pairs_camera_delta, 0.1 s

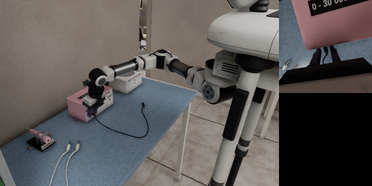R -241 101 1051, -25 77 59, 53 -40 75, 30. Base. Camera 648, 0 -88 -48

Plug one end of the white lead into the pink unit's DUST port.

position x=+6 y=-16 z=-14 rotation rx=-0.4 ry=+0.5 rz=+0.7 | base forward=+0 left=+0 turn_left=+0.0
